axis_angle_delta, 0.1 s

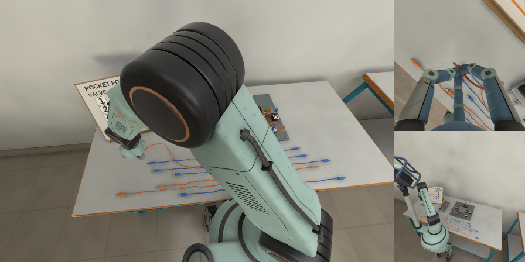R 304 447 922, 10 19 -98, 37 -92 -14, 2, tips 0 -5 142, 10 3 144, -10 3 144. Base. Head -5 60. Camera 35 204 1551, 50 -4 -87, -9 -100 0

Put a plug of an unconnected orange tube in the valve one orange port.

position: 1.4 -6.2 1.1; rotation: -0.86 -0.39 0.34 14.8; gripper: 0.0; thumb: 0.0 0.7 -0.4; index: -1.6 -0.5 -0.9; middle: 1.7 -0.6 -1.0
base: 0.0 0.0 0.0
